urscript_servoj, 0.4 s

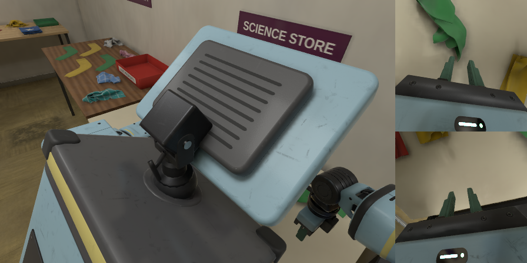R joints 133 41 -104 117 96 -80 -10, 450 -163 110, 0 0 -100, 100 -10 0, 29. L joints 115 14 -95 60 112 -65 -56, 623 4 55, -4 -47 -88, -100 9 0, 31. Torso joints 361. Base. Camera 0 -194 714, 53 58 -62, 75 -66 2
servoj([2.3260, 0.7075, -1.8227, 2.0354, 1.6765, -1.4042, -0.1750]) # right
rq_move(187) # right
servoj([2.0125, 0.2389, -1.6576, 1.0449, 1.9537, -1.1308, -0.9699]) # left
rq_move(184) # left
set_torso([0.361])
set_base([0.000, 0.000, 0.0000])

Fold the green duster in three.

servoj([2.3273, 0.7079, -1.8216, 2.0358, 1.6773, -1.4051, -0.1750]) # right
servoj([1.9633, 0.1898, -1.6596, 0.9839, 1.9269, -1.0988, -0.9918]) # left
